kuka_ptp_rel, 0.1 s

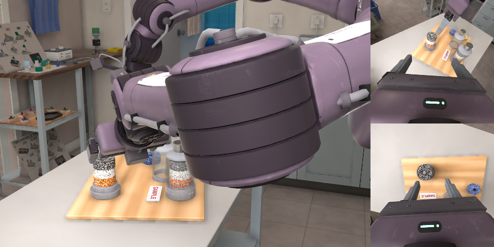R joints 106 27 -116 82 -60 5 -51, 622 -128 145, 29 8 -95, 30 -95 2, 65. L joints 78 60 -94 118 -22 -9 -94, 528 50 177, 49 -68 -55, -78 -62 7, 105. Torso joints 719. Base. Camera 183 788 463, 28 -92 -28, -96 -29 0

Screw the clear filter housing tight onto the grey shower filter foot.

R: PTP_REL {A1 1.13, A2 1.10, A3 -0.77, A4 0.75, A5 -1.40, A6 2.12, A7 -3.59}
R: GRIP(59.7)
L: PTP_REL {A1 -1.88, A2 -4.28, A3 -0.58, A4 -2.48, A5 2.24, A6 -4.84, A7 -0.17}
L: GRIP(98.0)
